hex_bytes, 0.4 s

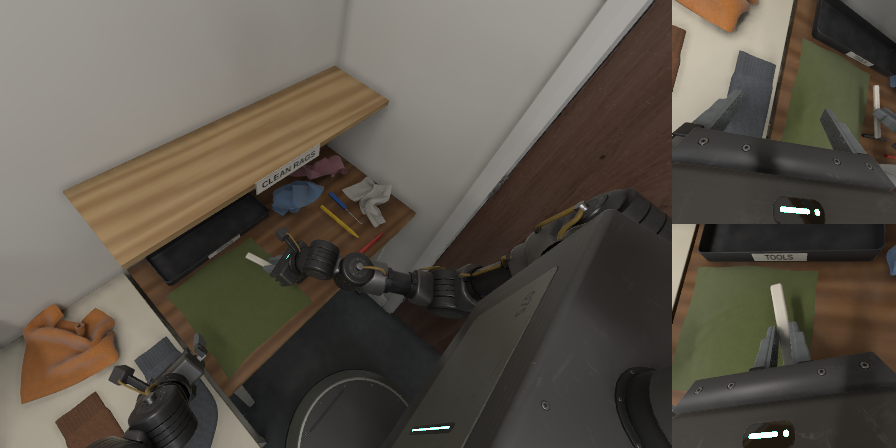R -75 798 397, -60 75 28, 42 0 91, 17. L -239 749 138, -28 79 55, 66 -26 71, 110. Camera 868, 11 82 56, 99 -13 0

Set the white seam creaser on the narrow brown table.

7F455890A6457D4A1AEF4800801800800800800000
